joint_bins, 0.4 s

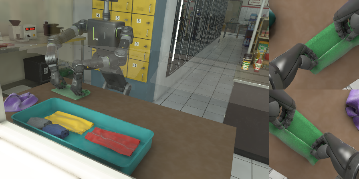R joints 71 10 -85 54 86 -80 40, 481 -17 836, -72 9 -69, 70 14 -70, 3, tips 16 37 124, 21 54 126, 4 55 125, -13 54 122, -29 54 110. L joints 66 24 -74 62 79 -85 32, 485 132 835, -71 -8 -70, -70 14 70, 2, tips 15 -36 125, 22 -52 126, 5 -53 125, -13 -54 122, -29 -55 110. Torso joints 333. Base. Camera 1587 1092 1463, -83 -40 -38, -46 88 9

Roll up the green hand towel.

133 133 121 141 126 137 136 97 127 112 131 128 140 129 128 139 128 129 134 127 129 136 127 129 134 128 142 121 134 136 93 127 143 131 128 115 129 128 118 128 129 121 127 129 120 127 129 128 128 128
